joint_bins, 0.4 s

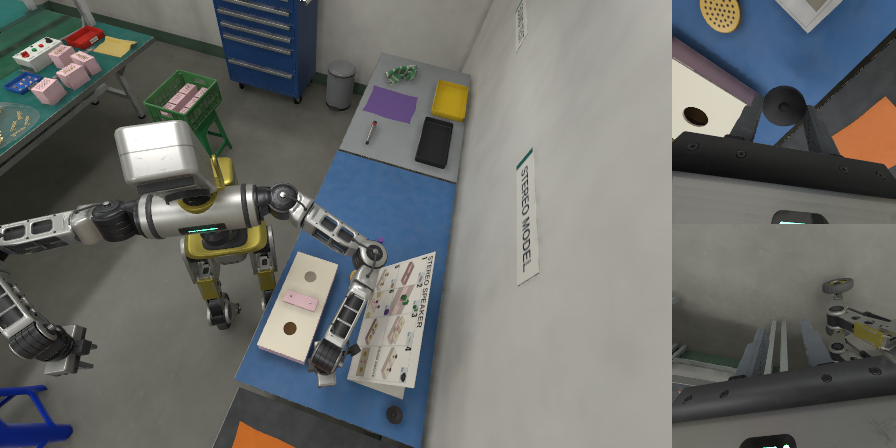R joints 108 86 -114 123 -92 84 -52, 330 -359 953, 0 0 -100, -100 1 0, 40. L joints 73 52 -77 92 79 -89 126, 479 275 921, 1 0 -100, 100 -7 1, 49. Torso joints 435. Base. Camera 597 207 1932, -51 17 -84, 20 98 8

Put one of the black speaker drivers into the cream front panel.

128 128 128 128 128 128 128 93 121 145 131 208 128 119 170 80 128 128 128 128
